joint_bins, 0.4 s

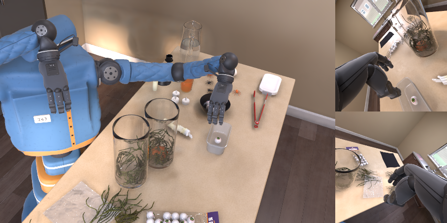R joints 140 7 -74 83 -86 107 -102, 431 28 373, 0 0 -100, 100 0 0, 37, tips 17 20 123, 26 73 124, 6 75 124, -15 76 121. L joints 30 80 20 79 101 -97 -49, 433 599 179, 16 2 -99, -74 66 -11, 66, tips 17 -6 123, 27 -87 125, 6 -88 125, -16 -88 121. Torso joints 297. Camera 1324 -18 1087, -69 32 -65, 36 93 7

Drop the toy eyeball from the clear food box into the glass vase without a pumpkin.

128 128 128 128 128 128 128 108 128 129 128 128 128 128 128 128 128 128 128 128 141 124 106 82 139 118 49 173 128 128 128 128 128 128 128 128 128 128 128 128 128
